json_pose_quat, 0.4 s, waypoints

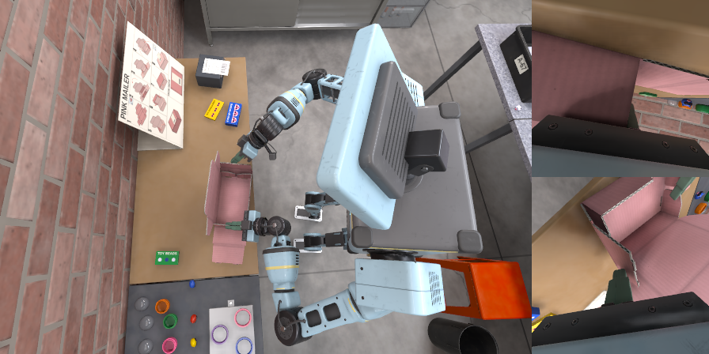R 477 -143 120, 59 37 -72, 6 86 50, 0. L 479 98 44, 89 -1 -47, 0 100 -1, 2. Base. Camera 388 207 1092, -3 -29 -96, -100 -7 6
{"right": {"position": [0.477, -0.143, 0.120], "rotation": [0.290, 0.110, 0.920, 0.238], "gripper": 0.000}, "left": {"position": [0.479, 0.098, 0.044], "rotation": [0.517, -0.003, 0.856, -0.005], "gripper": 0.002}, "base": [0.000, 0.000, 0.000]}

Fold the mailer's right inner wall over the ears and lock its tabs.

{"right": {"position": [0.498, -0.117, 0.122], "rotation": [0.323, 0.049, 0.936, 0.129], "gripper": 0.020}, "left": {"position": [0.479, 0.098, 0.043], "rotation": [0.514, -0.005, 0.858, -0.003], "gripper": 0.000}}
